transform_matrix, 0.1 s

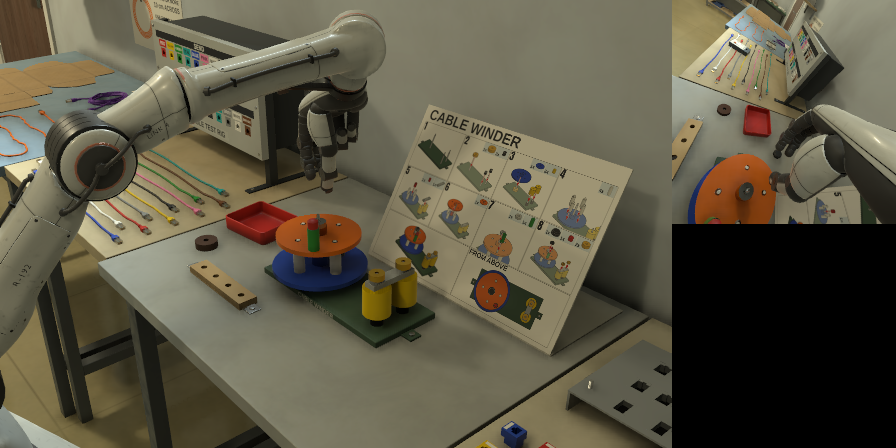R 683 -191 177, -1 0 -100, 66 75 -1, 40, tips 21 36 176, 34 97 178, 9 98 178, -14 58 90, -31 56 82. Base. Camera -357 -873 700, 76 48 -45, 52 -85 -2
matrix: -0.748 0.664 -0.013 0.683 0.664 0.748 -0.003 -0.191 0.008 -0.011 -1.000 0.177; gripper: 0.040; thumb: 0.021 0.036 0.176; index: 0.034 0.097 0.178; middle: 0.009 0.098 0.178; ring: -0.014 0.058 0.090; little: -0.031 0.056 0.082
base: 0.000 0.000 0.000

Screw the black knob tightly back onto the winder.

matrix: -0.742 0.671 -0.002 0.725 0.671 0.742 0.001 -0.171 0.002 0.000 -1.000 0.147; index: 0.034 0.098 0.178; ring: -0.014 0.058 0.093; little: -0.031 0.056 0.084
